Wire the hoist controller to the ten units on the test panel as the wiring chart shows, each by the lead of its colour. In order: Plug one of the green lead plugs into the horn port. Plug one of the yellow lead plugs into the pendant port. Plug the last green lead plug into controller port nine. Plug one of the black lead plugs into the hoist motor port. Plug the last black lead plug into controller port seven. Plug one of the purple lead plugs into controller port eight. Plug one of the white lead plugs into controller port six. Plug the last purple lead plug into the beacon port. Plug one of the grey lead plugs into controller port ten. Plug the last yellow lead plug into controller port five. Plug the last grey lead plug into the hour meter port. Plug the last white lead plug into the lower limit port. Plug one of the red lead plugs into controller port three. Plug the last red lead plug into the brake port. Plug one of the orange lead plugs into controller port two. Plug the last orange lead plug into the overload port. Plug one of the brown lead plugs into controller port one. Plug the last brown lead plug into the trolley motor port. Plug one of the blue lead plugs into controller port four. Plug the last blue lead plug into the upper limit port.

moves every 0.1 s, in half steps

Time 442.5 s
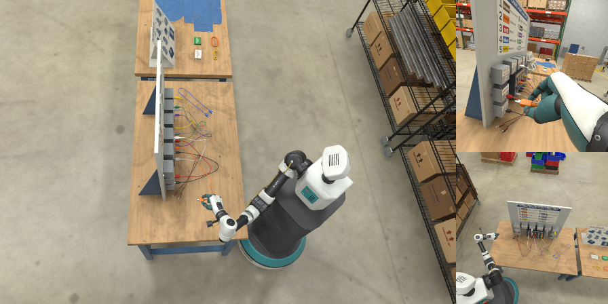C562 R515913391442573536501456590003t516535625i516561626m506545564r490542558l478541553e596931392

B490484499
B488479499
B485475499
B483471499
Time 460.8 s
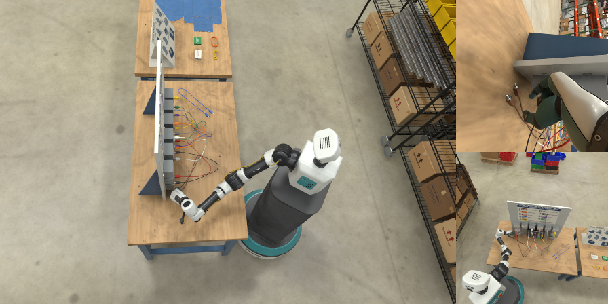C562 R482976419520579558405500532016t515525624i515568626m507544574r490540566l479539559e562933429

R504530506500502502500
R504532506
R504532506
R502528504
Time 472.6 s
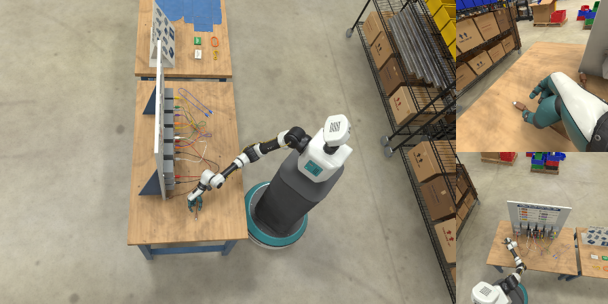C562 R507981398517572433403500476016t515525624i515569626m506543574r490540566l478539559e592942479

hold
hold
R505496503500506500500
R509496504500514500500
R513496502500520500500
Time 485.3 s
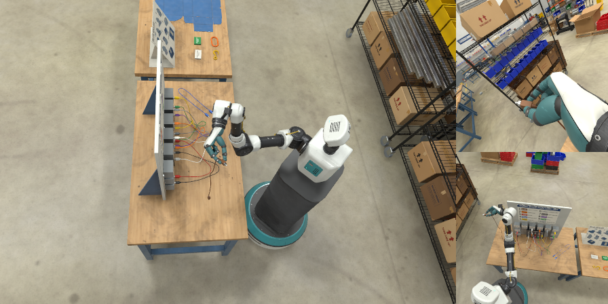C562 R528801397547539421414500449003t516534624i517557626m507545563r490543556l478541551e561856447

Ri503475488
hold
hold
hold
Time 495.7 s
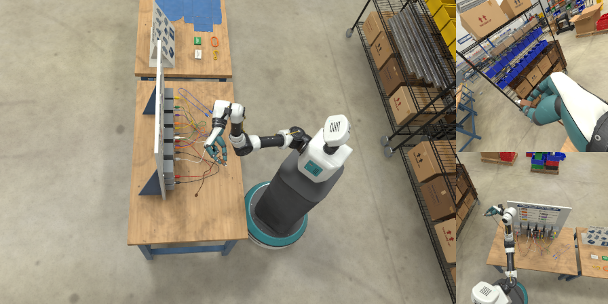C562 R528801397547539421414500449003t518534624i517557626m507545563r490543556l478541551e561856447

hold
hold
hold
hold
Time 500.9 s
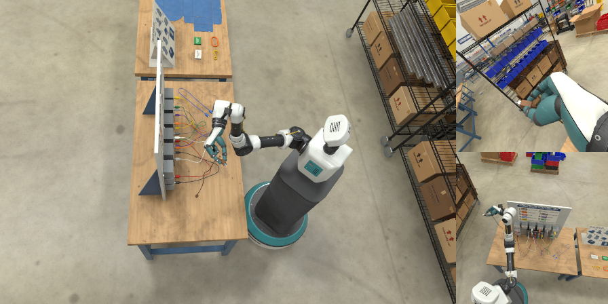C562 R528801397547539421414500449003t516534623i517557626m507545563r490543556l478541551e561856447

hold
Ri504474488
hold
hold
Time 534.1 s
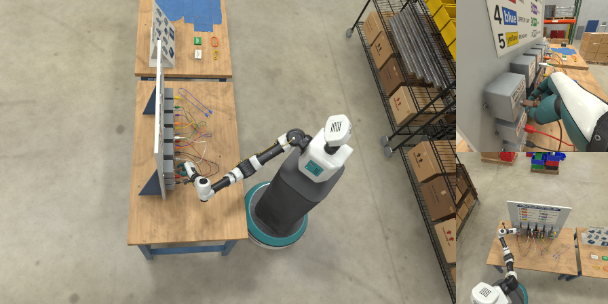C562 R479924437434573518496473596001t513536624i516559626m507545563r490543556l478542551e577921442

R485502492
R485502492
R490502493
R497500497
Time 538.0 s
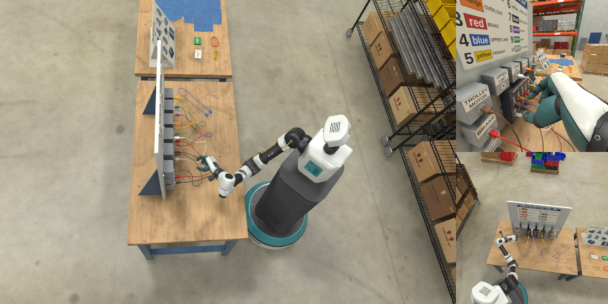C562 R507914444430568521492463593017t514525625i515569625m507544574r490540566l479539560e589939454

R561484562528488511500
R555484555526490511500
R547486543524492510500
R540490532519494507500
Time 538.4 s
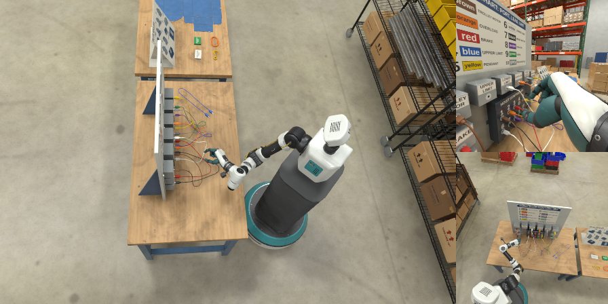C562 R519911457423557527488444582017t514525625i515569625m507544574r490540566l479539560e596945472

R526492518511496503500
R510496506
R502496499
hold
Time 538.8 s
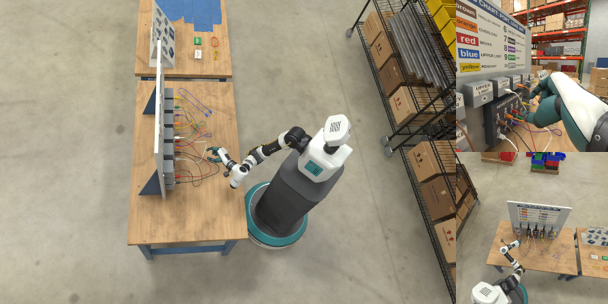C562 R521911458422556528487442580017t514525625i515569625m507544574r490540566l479539560e598946477

hold
hold
B500499500
B498495498
B495489495
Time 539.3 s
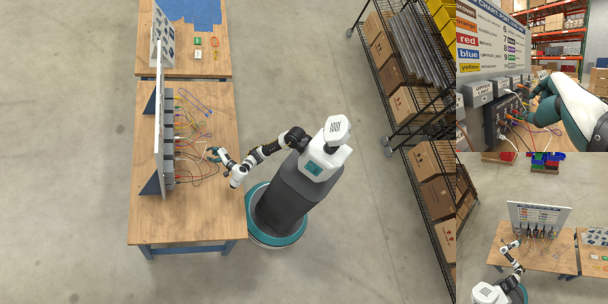C562 R521911458422556528487442580017t514525625i515569625m507544574r490540566l479539560e598946477

B492484493
B489479491
B487474488
B485470486
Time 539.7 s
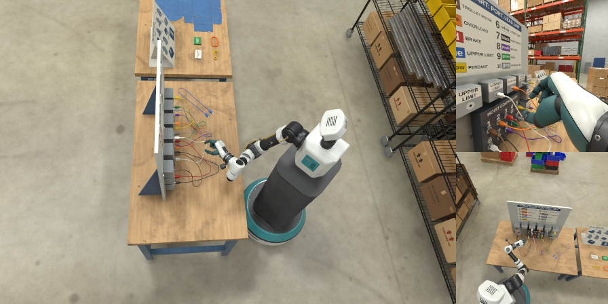C562 R517911472423556531490442581017t514525625i515569625m507544574r490540566l479539560e594946489

B483467485
B482464484
B480461482
B479460481
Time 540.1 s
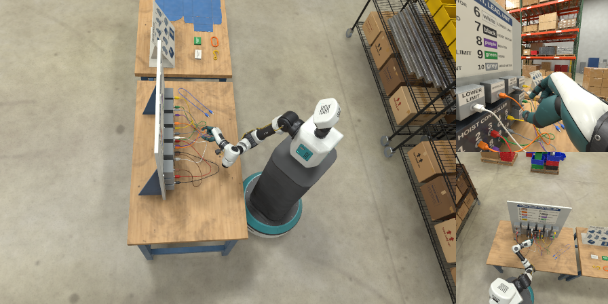C562 R512911495424556534494442581017t514525625i515569625m507544574r490540566l479539560e590946508

B479459481
B479459481
B480460482
B481462483
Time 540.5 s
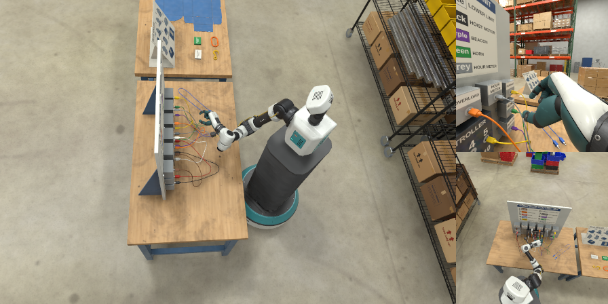C562 R507911523427556538498442581017t514525625i515569625m507544574r490540566l479539560e587946531

B482464483
B483467485
B485471487
B487475488
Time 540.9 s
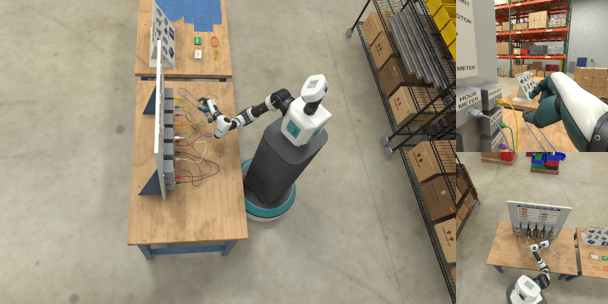C562 R505911545428556541502442581017t514525625i515569625m507544574r490540566l479539560e584946549

B490480490
B493485493
B495490496
hold
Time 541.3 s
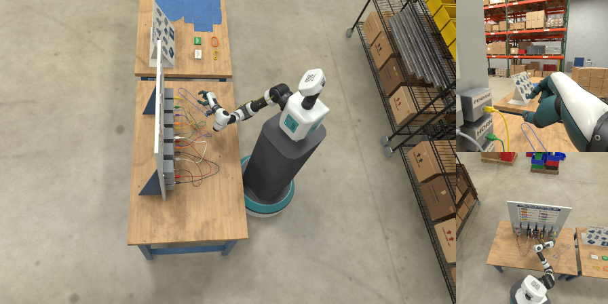C562 R504911556429556543504442581017t514525625i515569625m507544574r490540566l479539560e584946558

hold
hold
hold
hold
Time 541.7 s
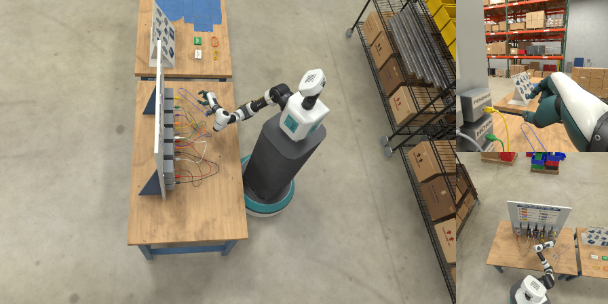C562 R504911556429556543504442581017t514525625i515569625m507544574r490540566l479539560e584946558

hold
hold
hold
hold
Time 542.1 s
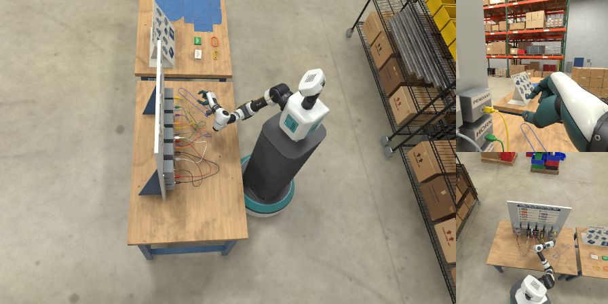C562 R504911556429556543504442581017t514525625i515569625m507544574r490540566l479539560e584946559

R489506510500496487500
R477518525501492472500
R467528537502488461500
R466532538504484455500
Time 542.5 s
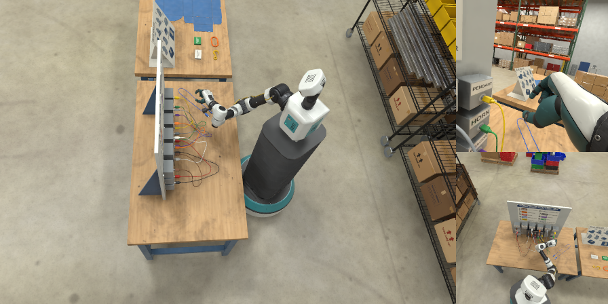C562 R500916561438567540489442581017t514525625i515569625m507544574r490540566l479539560e580943567

R464532539502482452500
R464536539501482450500
R466536538501482450500
R467536537501482450500
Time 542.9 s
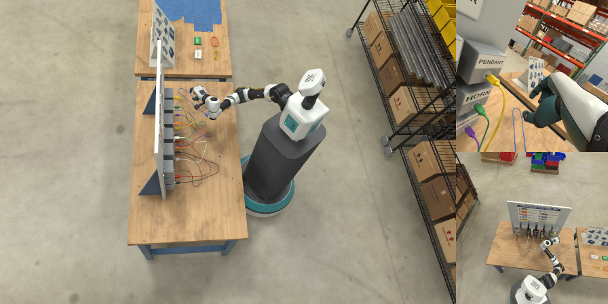C562 R492926571464587534456452576017t514525625i515569625m507544574r490540566l479539560e575932582

R470536534498482449500
R474538532495480451500
R477538530493478452500
R481538528489476454500
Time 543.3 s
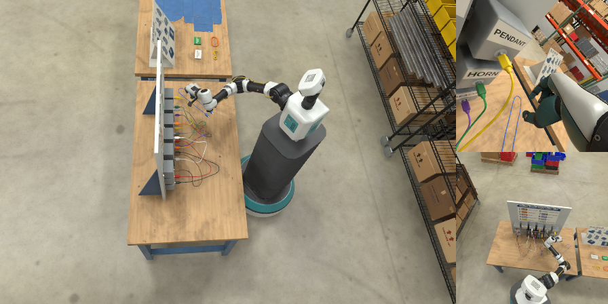C562 R488934577489595529434471570017t514525625i515569625m507544574r490540566l479539560e571919593

R484540526485476454500
R488540524483474455500
R490538521481472458500
R494536519478470462500
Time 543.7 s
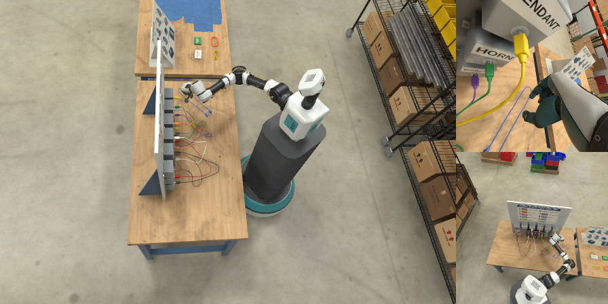C562 R486944583520597517417507555017t514525625i515569625m507544574r490540566l479539560e568905601

R499534516474468466500
R504534516472466467500
R507532514469466471500
R509532513467466476500
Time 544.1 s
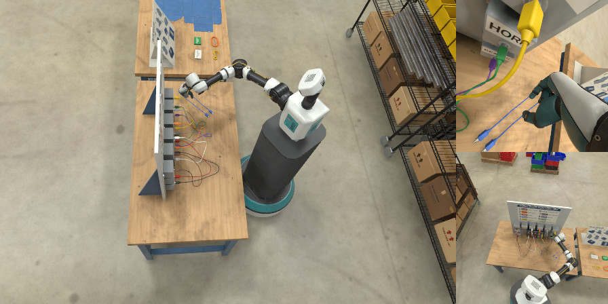C562 R487952586539592504411537528017t514525625i515569625m507544574r490540566l479539560e567894605

R514530513466466482500
R519528510462464484500
R525528509461464486500
R529528508461466491500
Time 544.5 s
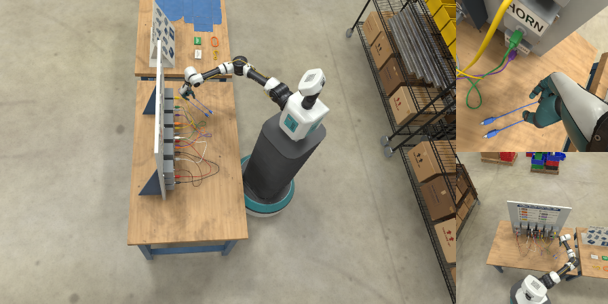C562 R491959588550586492414550494017t514525625i515569625m507544574r490540566l479539560e567889606

R535526507461466495500
R538524503462466500500
R541524501461468502500
R546524497460470505500
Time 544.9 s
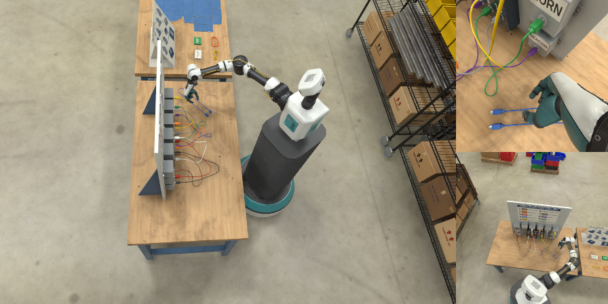C562 R498965588554582480419543460017t514525625i515569625m507544574r490540566l479539560e568888607

R548524493459470508500
R551522489459470512500
R554524483456472516500
R556522482457476518500
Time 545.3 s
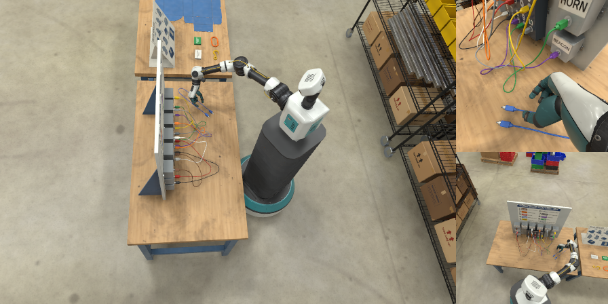C562 R508970585551579466427520435017t514525625i515569625m507544574r490540566l479539560e569891607

R552526480462478518500
R543530482468484517500
R528538488480490510500
R514540493
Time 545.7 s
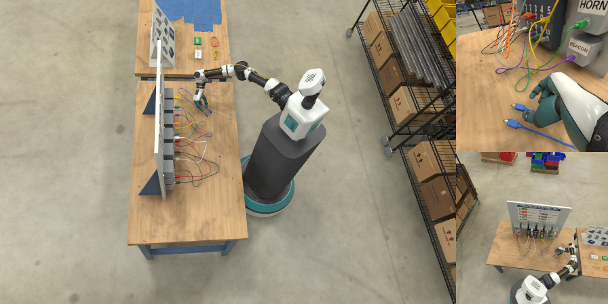C562 R514978583547577457433500426017t514525625i515569625m507544574r490540566l479539560e572901606

R506526495
hold
hold
hold
hold
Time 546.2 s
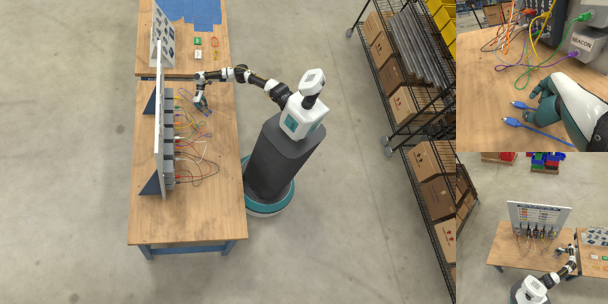C562 R515981583548577457433500426017t514525625i515569625m507544574r490540566l479539560e572905604

hold
R504496495
hold
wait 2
R508500494
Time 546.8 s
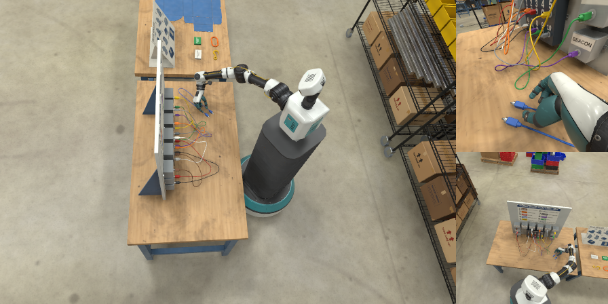C562 R515981582548577457433500426017t514525625i515569625m507544574r490540566l479539560e572905604

R514506488
R517512485
R517514485
R514514484499502503500
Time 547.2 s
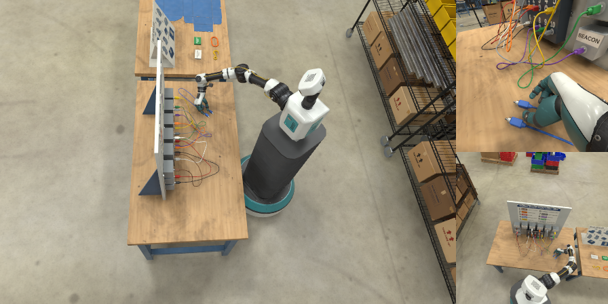C562 R517984580548577457433500426017t514525625i515569625m507544574r490540566l479539560e574905606

R512514485
R510510488500500500500
R509508491
R506502495
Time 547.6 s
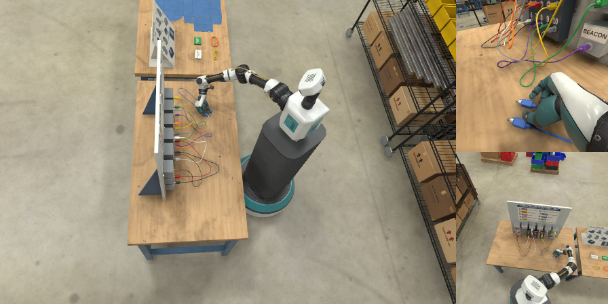C562 R519987578547576456433499426017t514525625i515569625m507544574r490540566l479539560e575907606

hold
hold
Rt501507499i500496500
hold
Rt500506500i500495500
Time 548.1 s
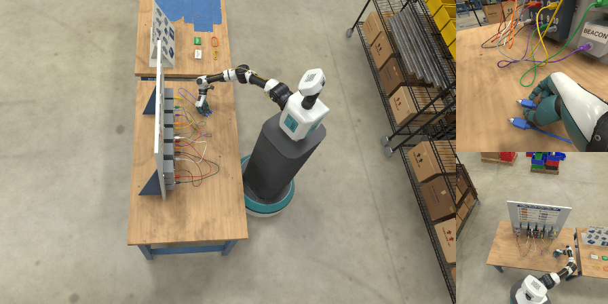C562 R519988578547577456433499426009t515531624i515565625m507544574r490540566l479539560e575907606

Rt500503500i500495500
Rt500503500i500495500
Rt500504500i500495500
Rt500504500i501495500
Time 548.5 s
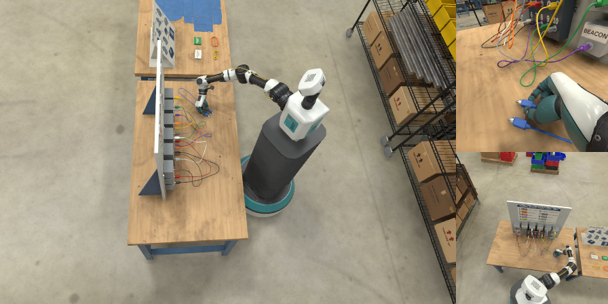C562 R519988578547577456433499426004t515533625i515561626m507544574r490540566l479539560e575907606

Rt500502499i501496499
Rt501508497i502491497m500500498r500500498l500501498
Rt501513495i502487495m500500497r500500497l501500497
Rt502514495i502487495m500500497l501501497
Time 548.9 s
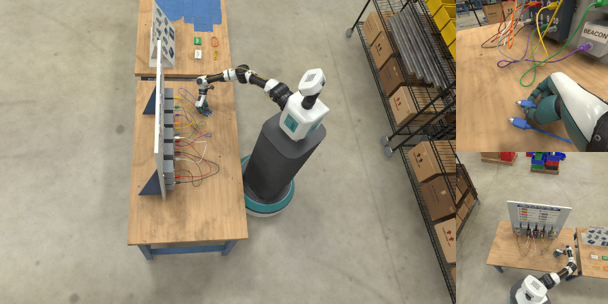C562 R519988578547577456433499426003t515534624i516559625m507544572r490540564l479539558e575907606

Rt501515495i502487495m500500497r500500497l501501497
Rm500500497r500500497
Rm500500497r500500497l500500498
Rt502514496m500500497r500500497l500500498
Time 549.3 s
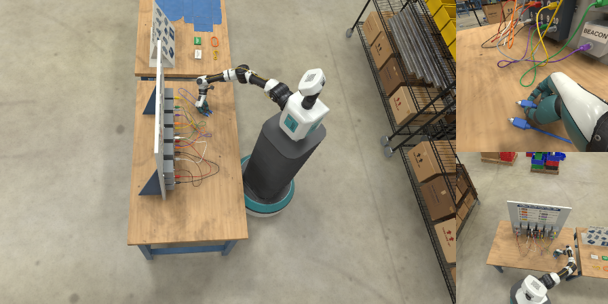C562 R519988578547577456433499426002t515534624i516559625m507544569r490540560l479540555e575907606

R504492498
R504472498m500500497r500501497l500501498
R502448499
R496428497504500495500m500500497l500501498
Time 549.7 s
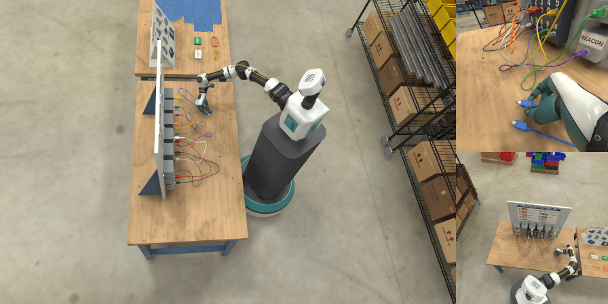C562 R519981578547577457433500426002t515535624i516559625m507544565r491541557l479541552e575901608

R489418497509498486500r499501499
R479406495515498477500
R472398494522498468500
R471394488528500467500m500501499r500502499
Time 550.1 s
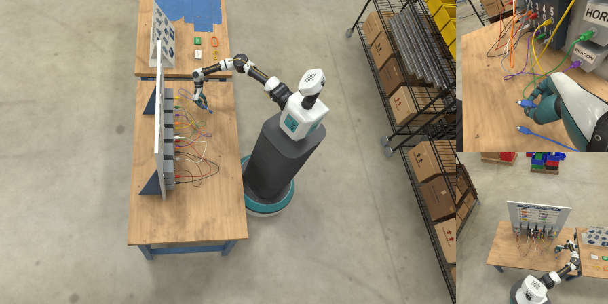C562 R514962578561572467435521427002t515535624i516559625m507544563r490542556l478541551e569886608

R476396481531502468500
R482398473534504474500
R486404464532508479500
R489412454533512485500
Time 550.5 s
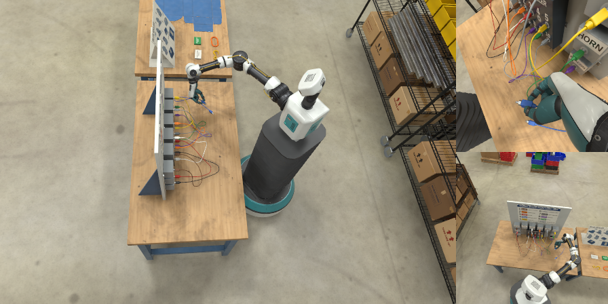C562 R509942572573566480439549438003t515535624i516559625m507545563r490543556l478541551e565878606

R492422446533514490500
R494430440532518497500
R494440433530522502500
R494448429530526509500
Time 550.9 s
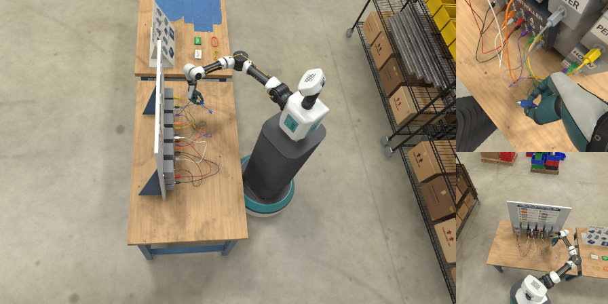C562 R507929560571569486432561459003t515535624i516559625m507545563r490543556l478541551e565878606

R492458423526530516500
R490464424524534521500
R491472421521536527500t503514495
R492480423518538531500
